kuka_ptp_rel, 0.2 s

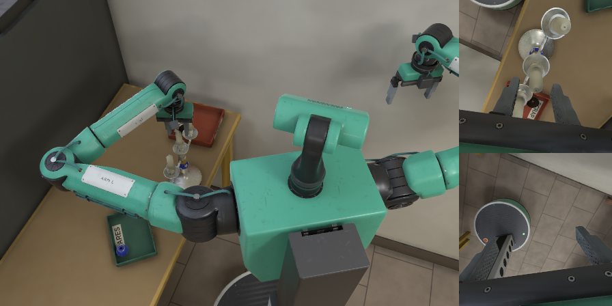R joints 17 113 7 126 -58 96 -144, 354 -416 1231, 0 0 -100, 0 -100 0, 110. L joints 83 61 -73 123 -88 100 -131, 472 274 1080, 1 -1 -100, 23 97 0, 45. Torso joints 678. Base. Camera -460 257 2207, 58 -9 -81, -17 -98 -1

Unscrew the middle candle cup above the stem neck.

L: PTP_REL {A1 -3.19, A2 0.27, A3 -1.49, A4 0.14, A5 -3.64, A6 -2.76, A7 -0.56}
